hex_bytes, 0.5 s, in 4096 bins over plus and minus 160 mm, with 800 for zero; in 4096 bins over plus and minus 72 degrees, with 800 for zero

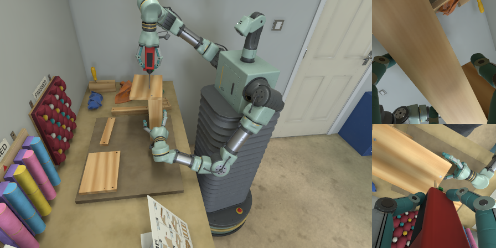R -143 415 943, -4 100 -1, 8 0 -100, 38, tips 0 -23 146, 27 14 146, -23 14 146. L -108 733 923, -16 0 99, -99 0 -16, 126, tips 0 71 147, 61 -36 147, -61 -36 147. Base. Camera 900, 4 63 78, 100 -6 0

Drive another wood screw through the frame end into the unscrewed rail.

86816879D70C6A19EFD5B8008008008008008008008008007FF7FE8148008008001948008008007E080E80280C803801800800800
